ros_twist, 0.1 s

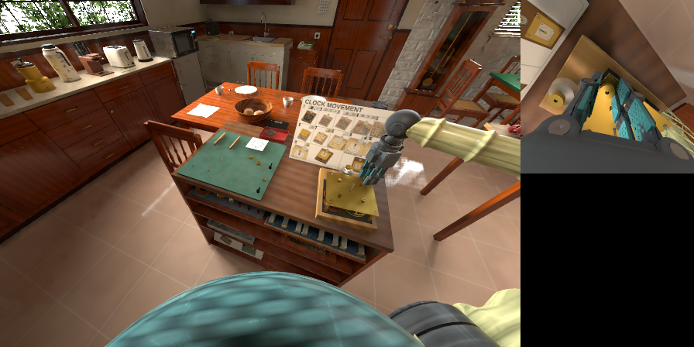R 549 -488 106, -1 0 -100, -100 1 1, 28. Base. Camera 131 -10 607, 70 -8 -71, -11 -99 0

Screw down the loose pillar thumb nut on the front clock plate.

twist: {linear: {x: 0.005, y: 0.000, z: 0.001}, angular: {x: 0.01, y: -0.02, z: 1.99}}
gripper: {position: 0.028}
cmd_vel: {linear: {x: 0.000, y: 0.000}, angular: {z: 0.00}}
